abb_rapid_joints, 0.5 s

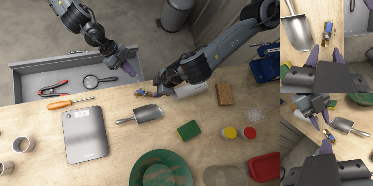R joints 6 67 -35 119 -28 -6 51, 433 -196 290, 46 65 -60, 82 -58 0, 0. L joints 67 -3 -82 58 -77 -18 47, 491 -93 238, -2 -17 -98, -99 14 0, 42. Torso joints 720. Base. Camera 745 -275 1030, -29 13 -95, 7 99 12
T_ROB_R: MoveAbsJ [6.1,66.8,-35.1,119.4,-28.2,-5.8,51.3], vmax, fine, tool0;
T_ROB_R: g_MoveTo 0.0;
T_ROB_L: MoveAbsJ [67.0,-2.6,-81.7,58.5,-76.9,-17.8,47.4], vmax, fine, tool0;
T_ROB_L: g_MoveTo 41.7;
Set_torso [720.3];
Set_base [0.0,0.0,0.0];

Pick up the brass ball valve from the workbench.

T_ROB_R: MoveAbsJ [12.3,59.3,-37.3,110.0,-32.7,-4.8,47.7], vmax, fine, tool0;
T_ROB_R: g_MoveTo 0.3;
T_ROB_L: MoveAbsJ [64.0,-6.2,-84.8,49.5,-70.8,-17.1,40.9], vmax, fine, tool0;
Set_base [-0.1,0.0,0.0];
